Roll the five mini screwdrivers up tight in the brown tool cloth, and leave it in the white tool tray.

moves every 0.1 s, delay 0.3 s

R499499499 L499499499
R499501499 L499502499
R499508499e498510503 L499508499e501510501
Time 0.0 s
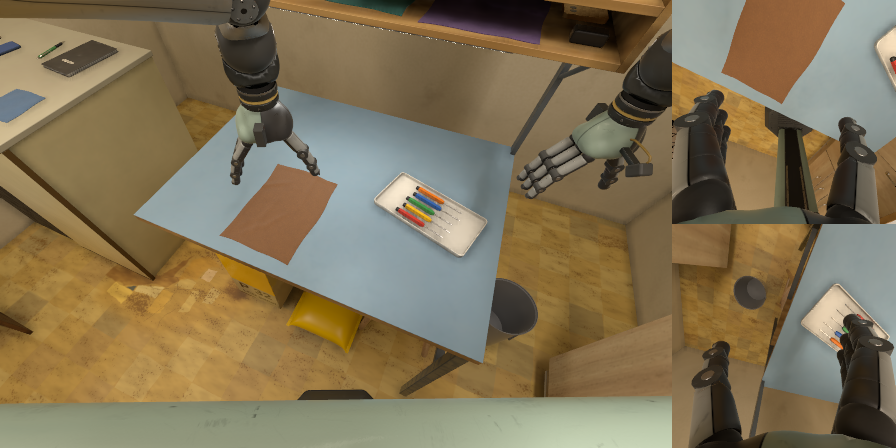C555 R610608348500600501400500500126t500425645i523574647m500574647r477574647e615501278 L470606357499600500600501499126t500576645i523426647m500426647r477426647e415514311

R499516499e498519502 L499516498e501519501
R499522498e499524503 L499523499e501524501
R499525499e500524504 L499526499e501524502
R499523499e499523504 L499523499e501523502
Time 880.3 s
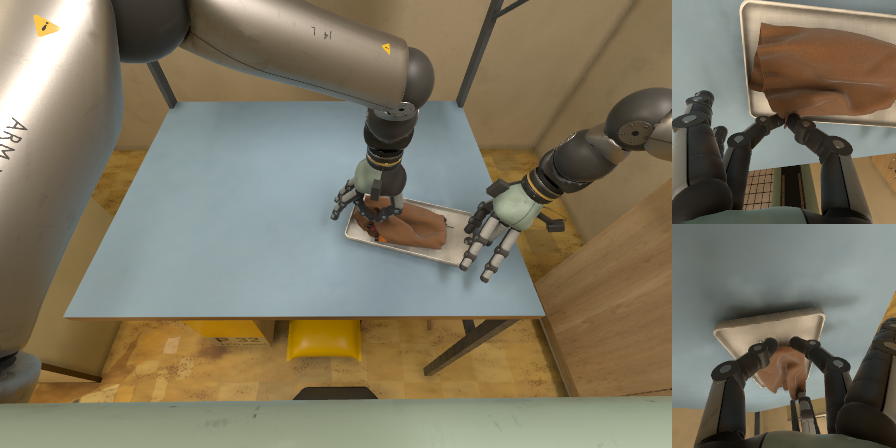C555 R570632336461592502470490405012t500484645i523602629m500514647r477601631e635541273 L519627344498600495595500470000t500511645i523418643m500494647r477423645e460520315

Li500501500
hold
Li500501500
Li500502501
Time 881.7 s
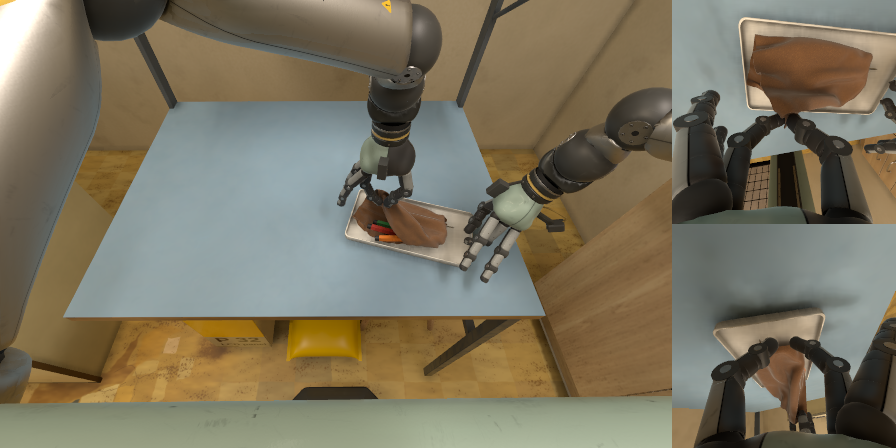C555 R570632336461592502470490405012t500484645i523602629m500514647r477601631e635541273 L522616346504600494595495470000t500511645i523422645m500495647r477423645e458515313

L502488500499500497500
L502488500499500497500
L502488500499500497500
L502488500500500497500
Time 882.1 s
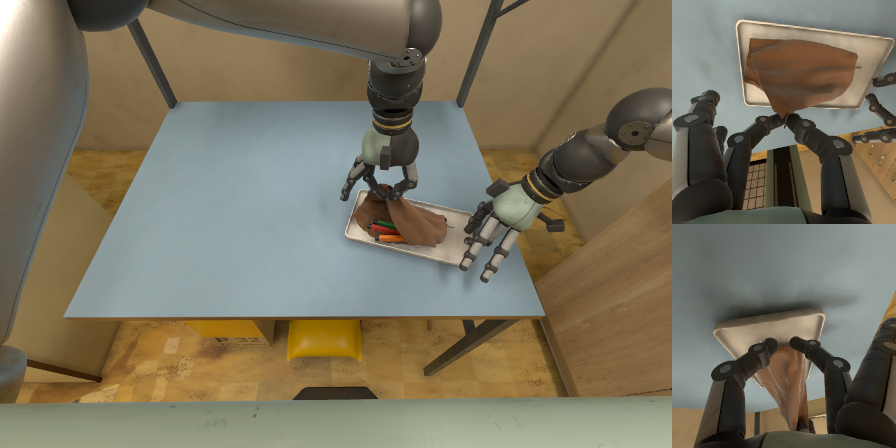C555 R570632336461592502470490405012t500484645i523602629m500514647r477601631e635541273 L524611346507599492595491471000t500511645i523422645m500495647r477423645e456513313

L501492499500500498500
hold
L499499499
hold
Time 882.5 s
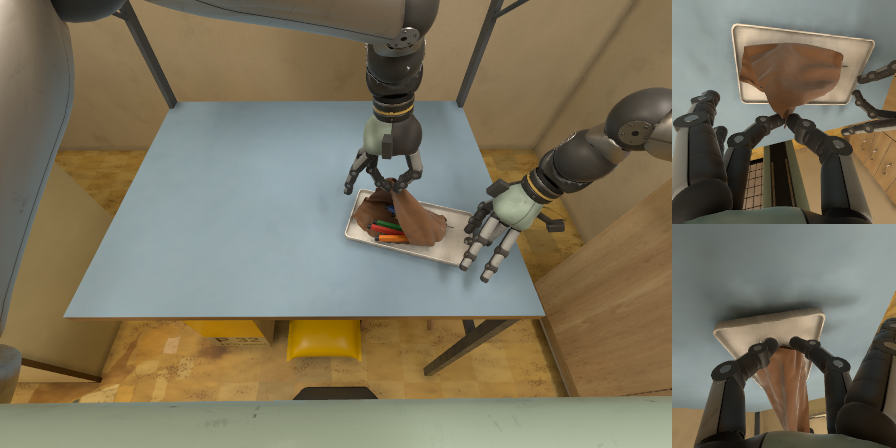C555 R570632336461592502470490405012t500484645i523602629m500514647r477601631e635541273 L525606346512599491595486471000t500511645i523422645m500495647r477423645e454512313

L499499499
hold
Rt500499500m500501500
R497499498t500496500m500505500
R495500498500500501500t500492500m500508500
R495500498501500502500t500489500m500510500
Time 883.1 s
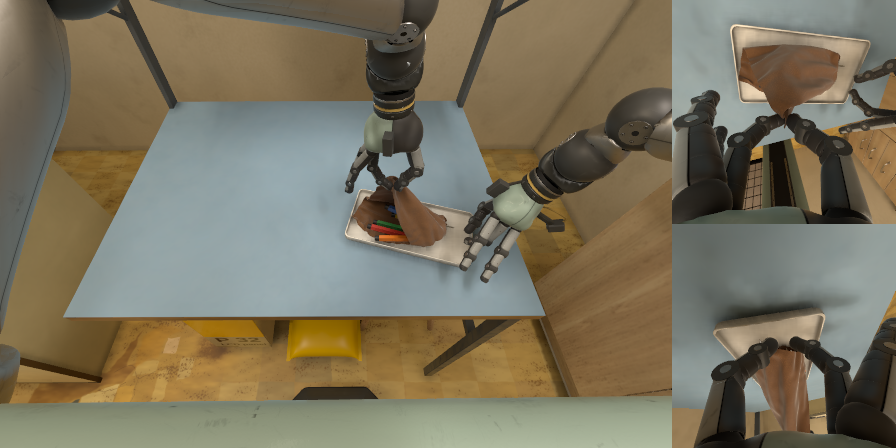C555 R570632336461592502470490405012t500484645i523602629m500514647r477601631e635541273 L526606346512599491595486471000t500511645i523422645m500495647r477423645e454511313

R495500498t500489500m500510500
R494500498
R493500498500500501500
R492500499
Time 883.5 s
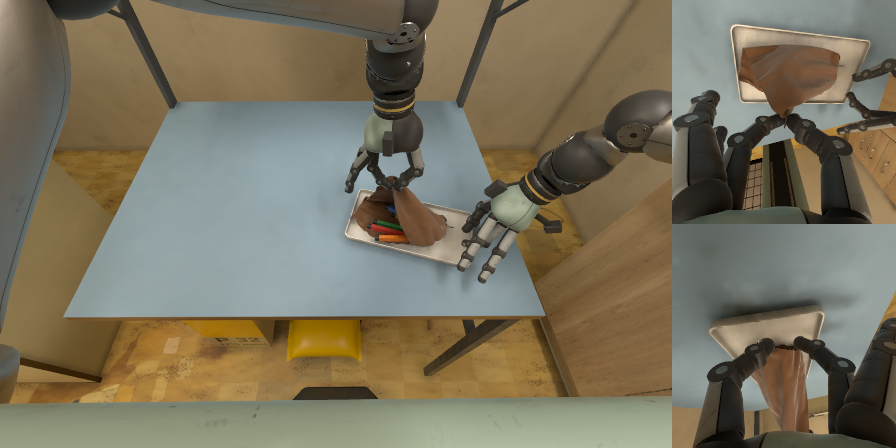C555 R568632335460591503470490405024t500478645i523602629m500520647r477601631e636541273 L526606346512599491595486471000t500511645i523422645m500495647r477423645e454511313

R490501499
R489501500
R489501500
R489501501
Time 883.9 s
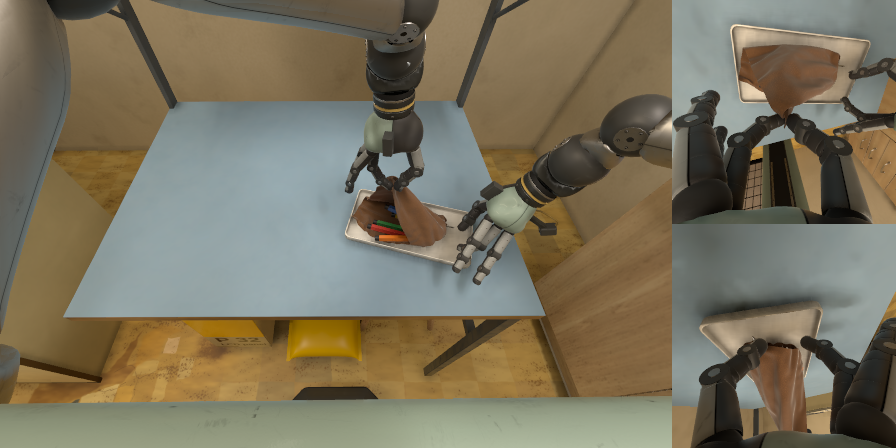C555 R566633335458591503470489405039t500471645i523602629m500527647r477601631e635542274 L526606346512599491595486471000t500511645i523422645m500495647r477423645e454511313

R489501501
R489501501
R489501501
R489501501
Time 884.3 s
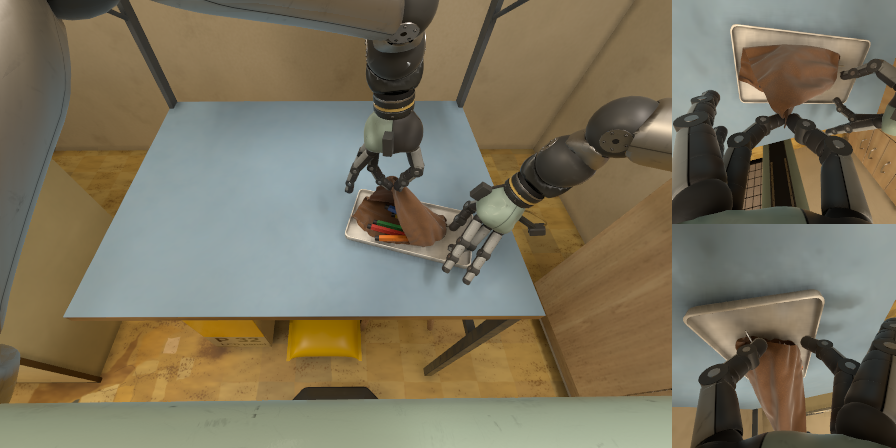C555 R561634336458591503470489405039t500471645i523602629m500527647r477601631e634542277 L526606346512599491595486471000t500511645i523422645m500495647r477423645e454511313

R490501501
R493501500
hold
hold
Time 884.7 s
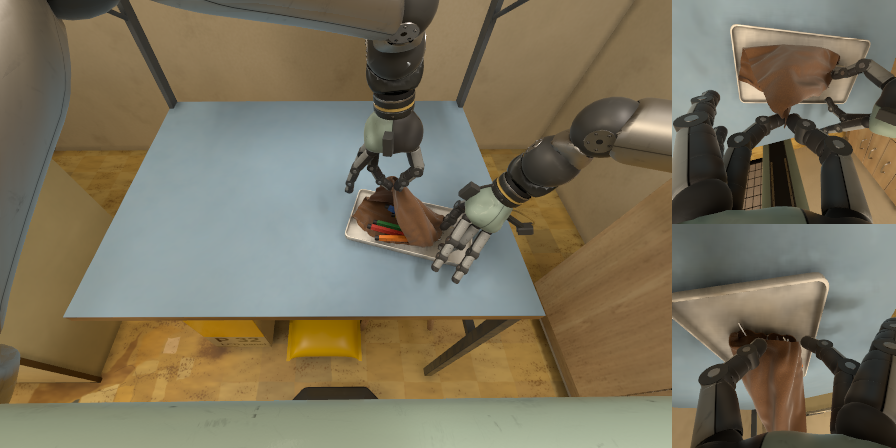C555 R557634337458591503470489405039t500471645i523602629m500527647r477601631e632542280 L526606346512599491595486471000t500511645i523422645m500495647r477423645e454511313

hold
R497498499
R495498499
R494499499
R494499499501501500500
